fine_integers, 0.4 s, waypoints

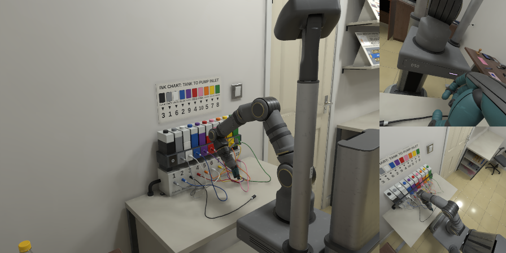R 354 -6 132, -16 -28 -95, -85 52 -1, 12, tips 14 22 91, 15 57 92, 5 36 62. Base. Camera -465 825 696, 79 -56 -26, -59 -81 -5
35363,-640,13185,13884,-24873,2369,1201,1434,2217,9065,1451,5712,9178,546,3645,6206,0,0,0

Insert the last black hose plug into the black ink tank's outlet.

33435,-6664,8185,18078,-18167,6627,1218,1405,2159,9038,1460,5752,9184,546,3643,6214,1,18,0
